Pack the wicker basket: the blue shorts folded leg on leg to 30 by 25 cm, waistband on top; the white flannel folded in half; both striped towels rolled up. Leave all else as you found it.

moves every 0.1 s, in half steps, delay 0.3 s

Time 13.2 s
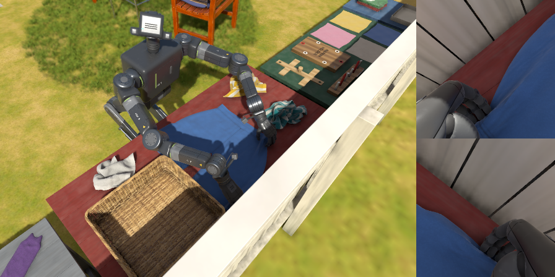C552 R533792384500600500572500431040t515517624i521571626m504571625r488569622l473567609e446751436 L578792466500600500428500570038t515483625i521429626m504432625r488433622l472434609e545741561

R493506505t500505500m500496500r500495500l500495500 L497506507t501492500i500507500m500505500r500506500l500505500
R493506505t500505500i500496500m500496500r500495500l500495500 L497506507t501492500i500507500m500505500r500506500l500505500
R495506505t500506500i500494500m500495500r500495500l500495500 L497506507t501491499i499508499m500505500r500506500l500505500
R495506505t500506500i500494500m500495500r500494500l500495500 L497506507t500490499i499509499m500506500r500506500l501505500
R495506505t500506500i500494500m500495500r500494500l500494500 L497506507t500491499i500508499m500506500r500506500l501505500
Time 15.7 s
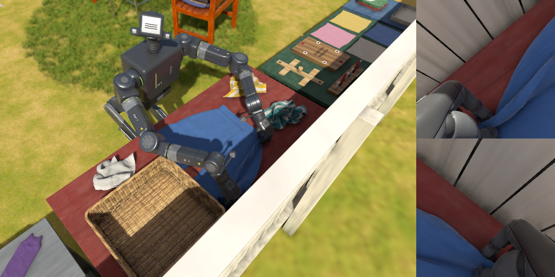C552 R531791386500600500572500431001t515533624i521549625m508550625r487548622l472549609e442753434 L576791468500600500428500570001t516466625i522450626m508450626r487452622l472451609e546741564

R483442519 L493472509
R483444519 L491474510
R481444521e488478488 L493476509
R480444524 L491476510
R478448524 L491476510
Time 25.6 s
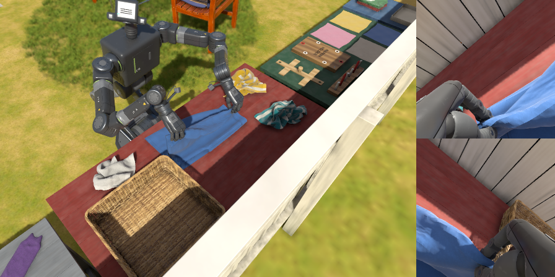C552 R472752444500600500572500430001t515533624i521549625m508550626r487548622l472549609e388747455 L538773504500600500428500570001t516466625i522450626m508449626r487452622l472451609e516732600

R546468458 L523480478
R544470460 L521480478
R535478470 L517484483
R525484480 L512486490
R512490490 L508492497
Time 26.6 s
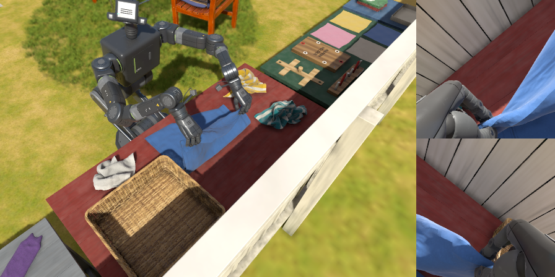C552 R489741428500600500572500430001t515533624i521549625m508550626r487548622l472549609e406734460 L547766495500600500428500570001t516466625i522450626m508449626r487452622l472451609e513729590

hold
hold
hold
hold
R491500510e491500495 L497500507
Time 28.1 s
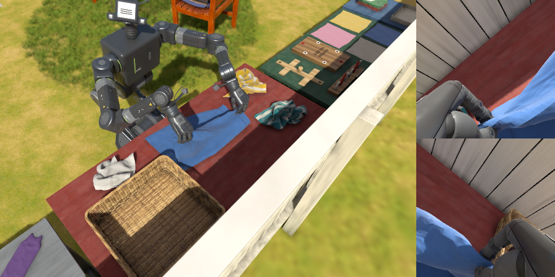C552 R479748438500600499572499430001t515533624i521549625m508550626r487548622l472549609e394742456 L543769499500600500428500570001t516466625i522450626m508449626r487452622l472451609e515730594

R463534535 L489514516
R467536532 L488514514
R467536532 L488514514
R468538530 L488516514
R470540529 L489518516
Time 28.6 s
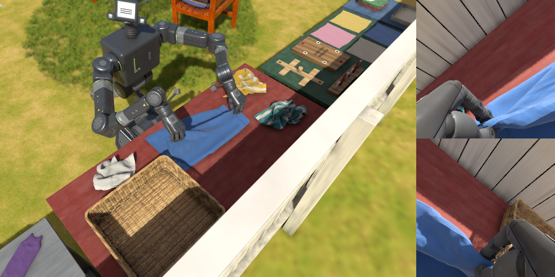C552 R470756445500600499572499430001t515533624i521549625m508550626r487548622l472549609e385749455 L540773502500600500428500569001t516466625i522450626m508449626r487452622l472451609e516732598

R472542527 L488518514
R472542527 L488520514
R472546527 L488520514
R474548527e462514504 L490522514
R476550524 L490522514
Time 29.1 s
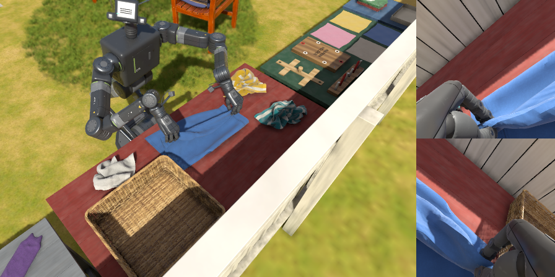C552 R462766452500600500572499430001t515533624i521549625m508550626r487548622l472549609e376755456 L537777505500600500428500570001t516466625i522450626m508449626r487452622l472451609e517734602

R477550522 L490524514
R477552520 L490524514
R479550520 L494524511
R484540515 L495518509
R490528512 L497512507
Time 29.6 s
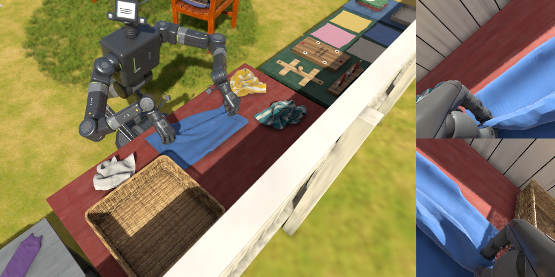C552 R456780458500600500572500430001t515533624i521549625m508550626r487548622l472549609e365760457 L534784508500600500428500570001t516466625i522450626m508449626r487452622l472451609e517738605

R493514505
L501500504
R498498500
hold
hold
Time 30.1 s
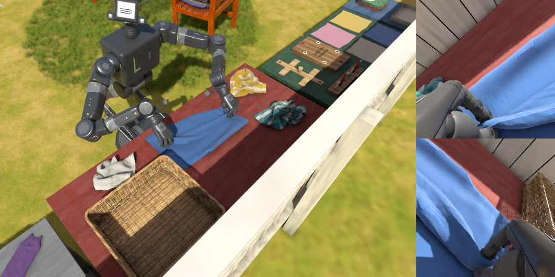C552 R453788461500600500572499431001t515533624i521549625m508550626r487548622l472549609e361762458 L533788509500600500428500570001t516466625i522450625m508449626r487452622l472451609e517740606

R496498503500500502500t504534485i498483492m496491495r500502500l500503500 L499498504500500502500t503466484i498517492m497510494r500498501l499497501
R494498503503500504500t502514495i500504500m496505499r499511501l498514502 L497498507502500502500t500487495i499498499m496496498r499485502l497488502
R495498505503500506500t500489500i500524502m498524501r498531502l499527501 L497498507505500503500t499513500i500476502m497481500r499476501l498476501
R494498503503500506500t500478500i500530500m500527501r499531501l500527500 L497496507505500503500t500523501i501469501m498473500r500476500l500475500
R497498505503500504500t499473501i499525498m500520499r501520498 L497496505503500504500t500526500i500475499m499477499r501486499l502480498e501490496
R497496505505500503500t500486500i500512498m499510498l502509498 L495496505503500504500t500513499i500489498r501491499
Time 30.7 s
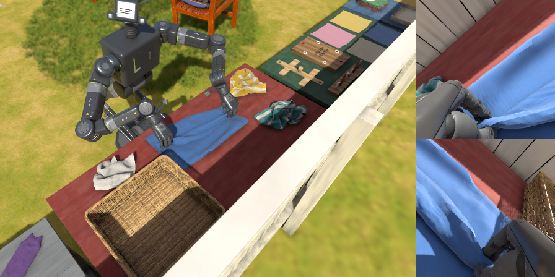C552 R453788461499600501572501430003t515536624i521554626m504554625r487555623l470558611e362762458 L533788509499600501428499570003t515464624i520447626m505445626r487443623l470443611e517740606

R497496507505500503500t500496500i500503499m500504499 L495496507503500504500t500503500i500498499m500496500r500494499l502494499
R497496507505500503500i500499500m500502500l501503499 L495496507505500503500t500499500r500495499
R497498507503500504500t500501500 L495498507505500503500
R497498505503500504500 L495498505505500503500
R495498505503500504500 L495498505503500506500
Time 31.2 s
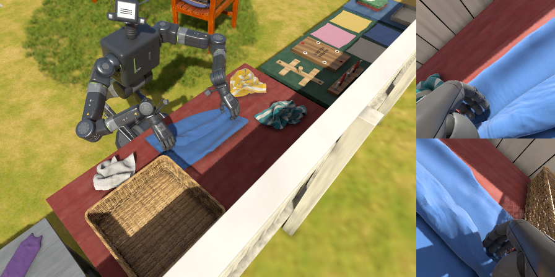C552 R452788462496600504572506430053t515512624i521581625m504580625r487581622l472582609e362762458 L532788510496600504428494569053t515488625i521419625m504419625r487421622l472418609e517739606

R495498505505500503500 L495498507503500504500
R495498507505500503500 L495498507503500504500
R497498507505500503500 L495498507505500503500
R497498507503498504500 L495498505505500503500
R497496505503500504500 L497498507503500504500
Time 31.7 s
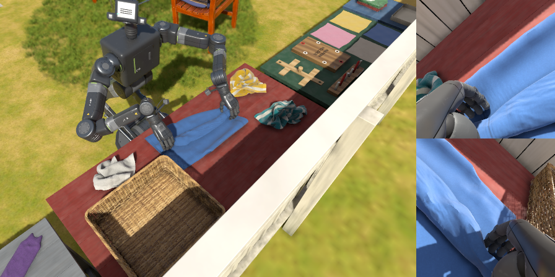C552 R451788463493599508571511431052t515513624i521580625m504580625r487581622l472583609e363762458 L531788512493599507429490569052t515487624i521420626m504420626r487419621l473417609e517738605

R497496505503500504500
L499498504
hold
hold
hold
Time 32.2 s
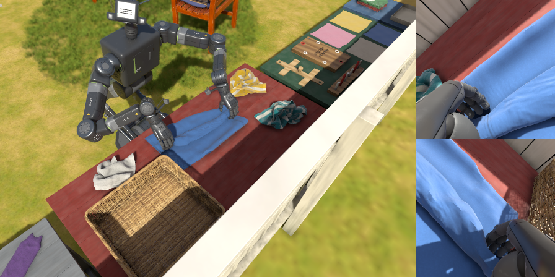C552 R450788464490599510571514431052t515513624i521580625m504580625r487581622l472583609e364761458 L530788512490599509429486569052t515487624i521420626m504420626r487419621l473417609e517738605

hold
R500498500
hold
hold
R500498502
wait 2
R497498505 L497500507
R493500509 L493500509
R486502514 L488502514
R483502519 L483502517
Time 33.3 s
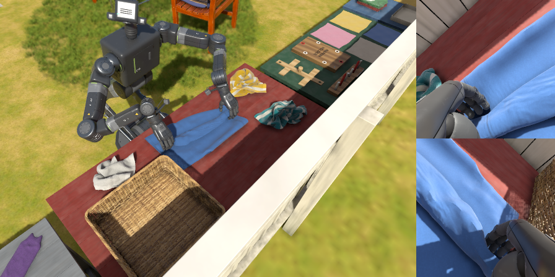C552 R450788463490599510571514431052t515513624i521580625m504580625r487581622l472583609e364762458 L530788512490599509429486569052t515487624i521420626m504420626r487419621l473417609e517738605

R479500522 L479500520
R479498522 L477498522
R477498522 L479498522
R478498524 L479498522
R478498524 L479498520
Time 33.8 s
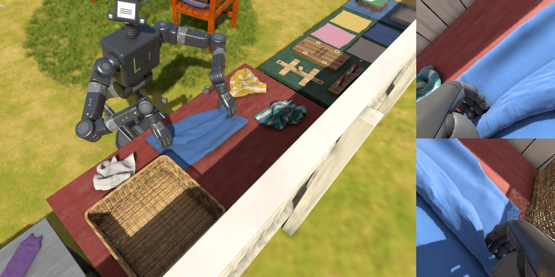C552 R447789466490599510571514431052t515513624i521580625m504580625r487581622l472583609e362762458 L527789515490599509429486569052t515487624i521420626m504419626r487419621l473417609e518739607

R478498524 L477496520
R477496522 L477498518
R479496522 L479498518
R483498517 L486498514
R488498514 L489496510
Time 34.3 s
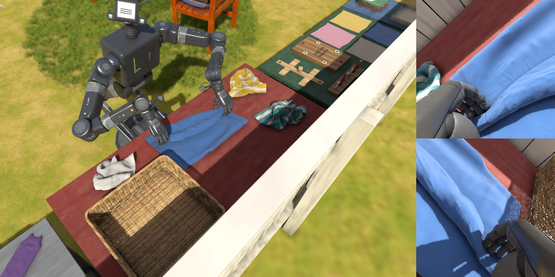C552 R442789471490599510571514431052t515513624i521580625m504580625r487581622l472583609e358761458 L522789520490599509429487569052t515487624i521420626m504419626r487419621l473417609e518739612

hold
L496498503
hold
hold
hold
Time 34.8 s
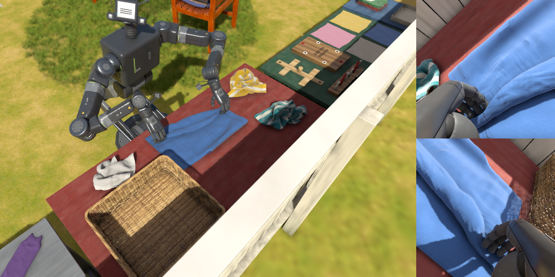C552 R438788475490599510571514431052t515513624i521580625m504580625r487581622l472583609e355761459 L519788522490599509429486569052t515487624i521420626m504419626r487419621l473417609e519739614

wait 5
R497498505 L494498503
R495498507500500502500 L488496504502500500500e500492498
R490496512503500504500 L481496507502500502500e500492498
R489496516 L473496509e500494498
R487496518505500503500 L469498509
R489496518505500505500 L467496508502500502500
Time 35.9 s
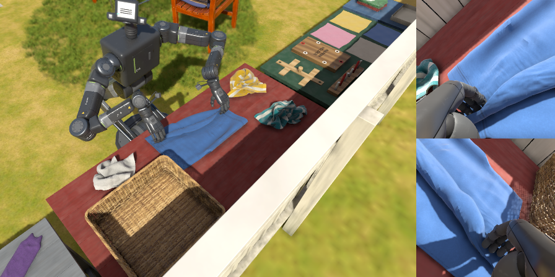C552 R438788475489599510571515431052t515513624i521580625m504580625r487581622l472583609e355760459 L517788523490599510429486569052t515487624i521420626m504419626r487419621l473417609e519738613

R489496518505500505500 L466494506
R489496516505500505500 L466494504503500504500
R490496516 L468496505
R490496516503500504500 L468496503
R492496515503500504500 L468498503
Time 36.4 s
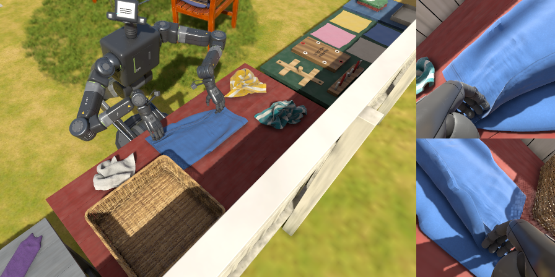C552 R435788479486598513571519432052t515513624i521580625m504580625r487581622l472583609e356760459 L511788524489599511429484569052t515487624i521420626m504419626r487419621l473417609e518738613

R492496515503500504500 L466498502502500502500
R492496513503500504500 L468498501
R492496513 L467496499
R492496513502500502500 L467496497
R494496513502500502500e502494498 L467496497500500502500
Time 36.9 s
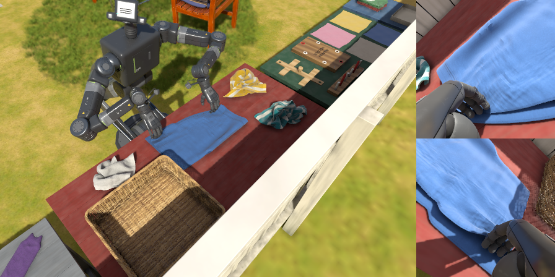C552 R433787483483597516570523432052t515513624i521580625m504580625r487581622l472583609e357761459 L502788524487598513429482568052t515487624i521420626m504419626r487419621l473417609e518739609

R494498513502500502500e501490496 L465498498
R494498513502500502500e501486494 L467498495
R496496513502500502500e501488494 L466498493e496494476
R496496511502500502500e503488495 L468496493502500502500
R496496511503500504500e504492497 L468496493
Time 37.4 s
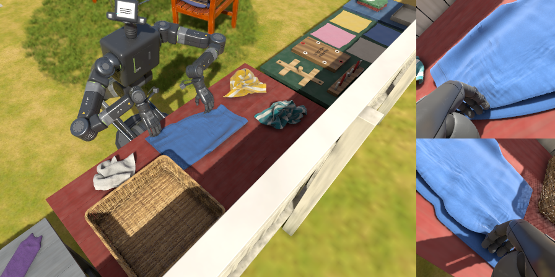C552 R431787485481597518569526433052t515513624i521580625m504580625r487581622l472583609e357759458 L494787523486598513429481568052t515487624i521420626m504419626r487419621l473417609e517739605

R495498509 L468498493
R499496508 L477498494
L483500497
L492498499
hold
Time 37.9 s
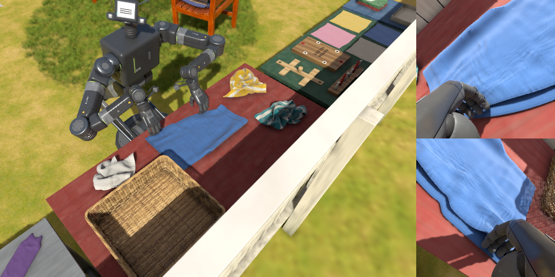C552 R430787487480596520569528433052t515513624i521580625m504580625r487581622l472583609e357757457 L488787521486598514430480568052t515487624i521420626m504419626r487419621l473417609e516738600

R498498502
hold
hold
hold
R505488503500494498500t500495500i500506500m500506500r500505500l500506500 L506488499498504500500t500505500i500495500m500495500r500495500l500495500
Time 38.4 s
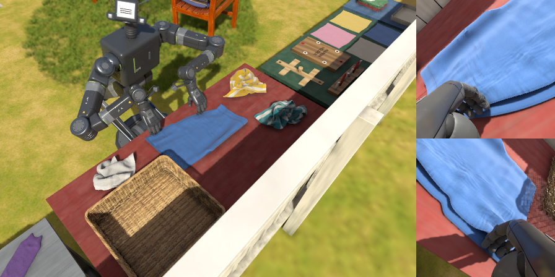C552 R430787488479596520569529433052t515513624i521580625m504580625r487581622l472583609e358758457 L485787520485598514430480568052t515487624i521420626m504419626r487419621l473417609e516738599

R509478503497488496500t500489500i500511500m500511500r500511500l500510499 L513478494498510498500t500511500i500489500m500489500r500489500l500491499
R515462504495482493500t500484500i500515500m500516500r501515500l500513497 L522462486495518497500t500516500i500485500m500485500r500486500l500488497
R519450503492476491500t500483500i500514501m500516500r501513500l500512495 L530452483493526495500t500517500i500484500m500483500r500485500l500488495
R525444504492470489500m500511500r500510500 L533444480491530493500r500489500
R527446506492468489500i500505500r500506500 L535446480489532494500l499494497
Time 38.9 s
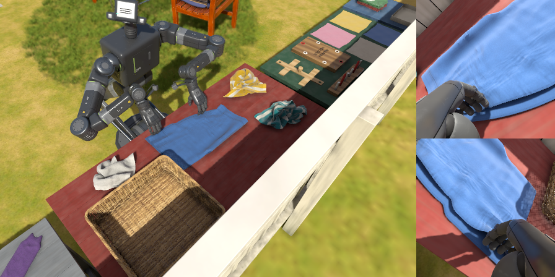C552 R431785488480596518572527437068t515506624i521589625m504588625r487589622l472592608e358757457 L487785519487598514432481571067t515494624i521412626m504412626r487411622l473409609e516737599

R527458506492468489500 L533458478491532493500i500499500
R527470506492468489500 L533470480491532493500
R527484506496468490500 L531484481493530495500
R530494507499466492500 L529492481494528499500
R532498507501466494500 L525498478496528501500
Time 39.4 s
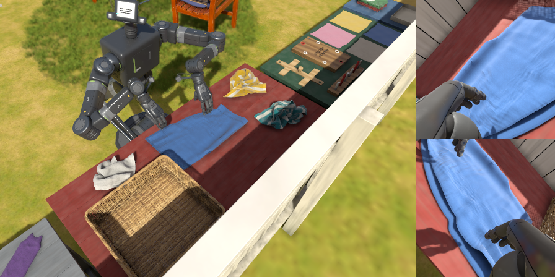C552 R438773488486599507589516457095t515491624i521601626m504602625r488602622l472600604e363754455 L496773513496599509454490588095t515508624i521398626m504398626r487398622l472400604e517733603

R532498509501466494500 L524498476496528501500
R532498509501466496500 L522498474496530501500
R532498511499464496500 L520498472496530501500
R532500511499466496500 L517498471496530501500
R532498511501466494500 L515498469496528501500
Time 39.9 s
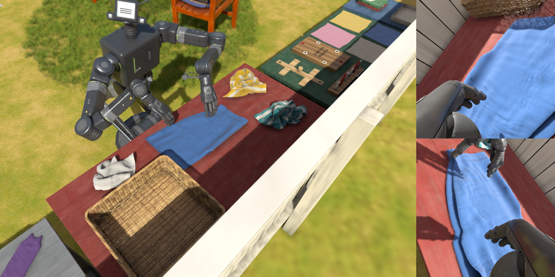C552 R445773489490599503598511481095t515491624i521601626m504602625r488602622l472600604e365755456 L502773508498600507474493596095t515508624i521399626m504398626r487398622l472400604e517734604

R533500513501466494500 L515498467496528499500e494500475
R535500512501466494500 L511498468496530499500
R537500514501464494500 L510498466496530499500
R537498514501464494500 L508498464496530501500
R535500516499466496500 L506498463498528500500
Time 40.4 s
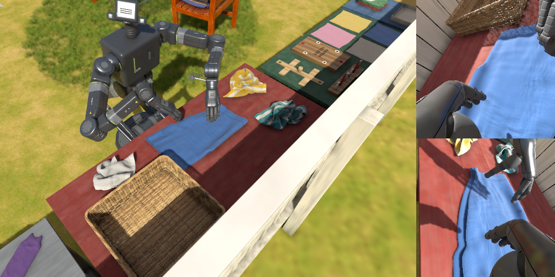C552 R454773491493600501599507513095t515491624i521601626m504602625r488602622l472600604e371758456 L506773499499600504500496600095t515508624i521399626m504398626r487398622l472400604e516735598

R535502516499466496500 L504496463498528500500
R538502518501466494500 L502496461496530499500
R539504518501466494500 L502498463496530499500
R538504518501468496500 L500498464496528501500
R536504518499468496500 L498498464498526500500
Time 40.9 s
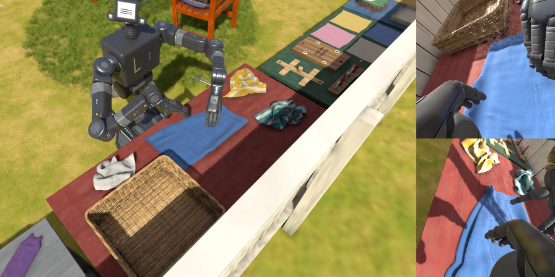C552 R462774494496600500592504538095t515491624i521601626m504602625r488602622l472600604e378760457 L508773491500600503522497598095t515508624i521399626m504398626r487398622l472400604e513736590

R529502515499474496500 L497498472498520500500
R520502513499482496500 L495498481498516498500
hold
R503498506 L498496498
R501498504500500500500
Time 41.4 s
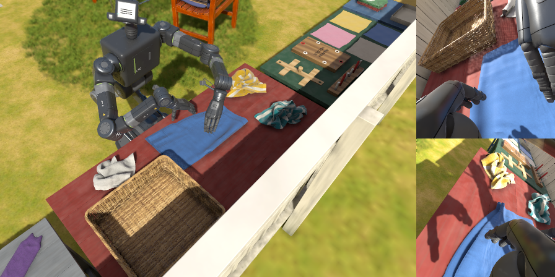C552 R471775498500600500580500560095t515491624i521601626m504602625r488602622l472600604e387762460 L508773482500600501542499591095t515508624i521399626m504398626r487398622l472400604e506737578

hold
R500498502
L501498504
R501496506500498500500 L501498508 B501500498
R502496510 L504498513500498500500 B502500495
R505498515500496500500 L505498519500496500500 B503500493
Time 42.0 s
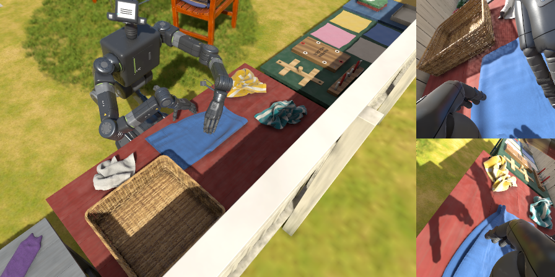C552 R472775498500600500579500562095t515491624i521601626m504602625r488602622l472600604e389762460 L508773481500600500544500590095t515508624i521399626m504398626r487398622l472400604e505736576

R507498517500496500500 L510498523 B504500491
R508498521500494500500 L509498529498494500500 B505500488
R508498525500494500500 L512496533498494500500 B505500486
R509498529500494500500 L513498538500492500500e523500541 B506500484
R510498533500494500500 L515496542500492500500 B507500482
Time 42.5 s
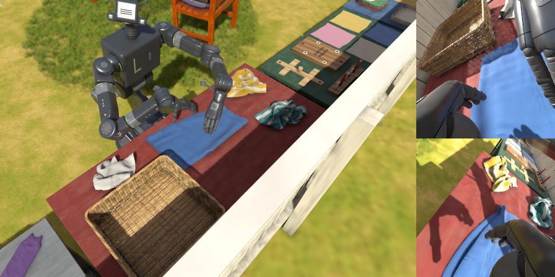C552 R472775498500600500579500562095t515491624i521601626m504602625r488602622l472600604e389762460 L508773481500600500544500590095t515508624i521399626m504398626r487398622l472400604e508737576

R512498535498492500500 L518498546500492500500 B508500480
R512500536500490500500 L518500548500492502500 B508500480
R515496538500490500500 L519498552500490500500 B509500478
R513498542500490500500 L519496556500490500500 B510500477
R513498542500490500500 L519498556500490500500 B510500476
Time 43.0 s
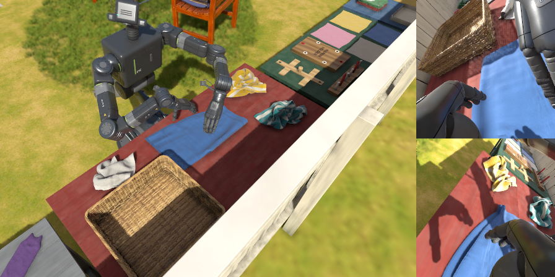C552 R471775498500600500579500561095t515491624i521601626m504602625r488602622l472600604e389762460 L508773481500600499544500590095t515508624i521399626m504398626r487398622l472400604e515738577

R513498542500490500500 L522500557502490500500 B510500476
R516496544500490498500 L520498558502490500500 B510500474
R516498544500490498500 L520496558500490500500 B510500475
R514498544500488500500 L519496556500490500500e522498559 B510500475
R513498542500488500500 L522498557500490500500e520496559 B510500476
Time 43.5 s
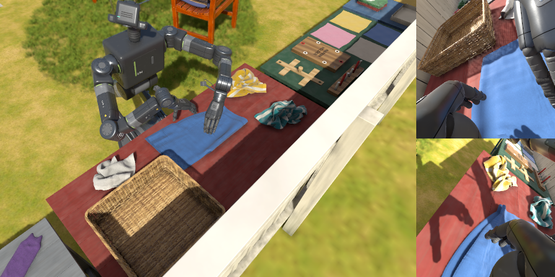C552 R472775498500600500579500562095t515491624i521601626m504602625r488602622l472600604e390763459 L508773481500600500544500590095t515508624i521399626m504398626r487398622l472400604e526740577

R513498542500490500500 L521498555500490500500 B509500476
R513498540500490500500 L519498552500490502500 B509500477
R511498539500490500500 L517498550500490500500 B509500478
R512498535500490500500 L516498548502490500500 B508500479
R511500531500492500500 L517498542502492500500 B507500481
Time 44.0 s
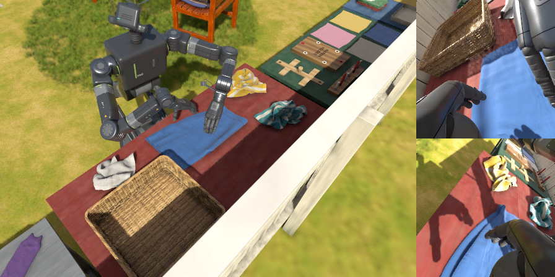C552 R472775498500600500579500562095t515491624i521601626m504602625r488602622l472600604e390763459 L508773481500600499544500590095t515508624i521399626m504398626r487398622l472400604e533739577

R509498531500494500500 L513496540500494500500 B507501482
R507496527500494498500 L510496537500494500500 B507501484
R508496523500494500500 L509498531500494500500 B506500486
R505498519 L508498525500494500500 B504500489
R503498516500496500500 L505498519500496500500 B503500491
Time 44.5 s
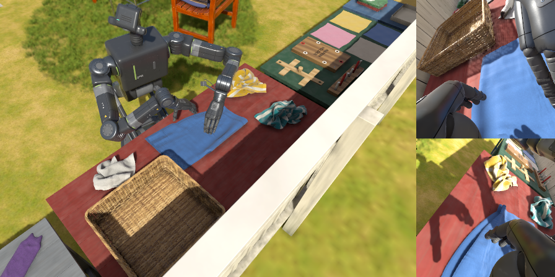C552 R472775498500600500579500562095t515491624i521601626m504602625r488602622l472600604e391763459 L508773481500600499544500590095t515508624i521399626m504398626r487398622l472400604e540740575

R500498514 L503498518 B503500493
L502498512500498500500 B502500495
R498498502
hold
L498496502
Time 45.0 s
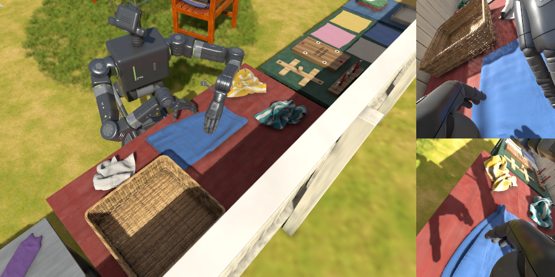C552 R472775498500600500579500562095t515491624i521601626m504602625r488602622l472600604e391763459 L508773481500600499544500590095t515508624i521399626m504398626r487398622l472400604e541740575

R498498500
hold
hold
hold
R504500501 L500500488500504500500
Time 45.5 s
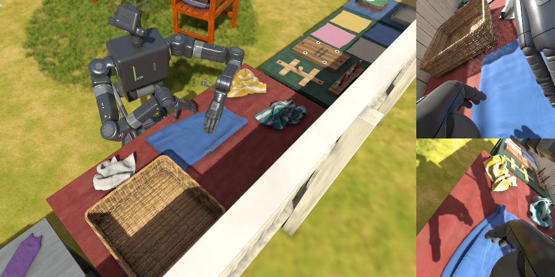C552 R472775498500600500579500561095t515491624i521601626m504602625r488602622l472600604e391763459 L508773481500600499544500590095t515508624i521399626m504398626r487398622l472400604e542740575

R512502502500498500500 L502506473500510500500
R520508501500494500500 L503516455500518500500
R526516500500492500500 L505526446500524500500
R524526500500492500500 L505534448500528500500
R518534501500492498500 L503540459500528498500
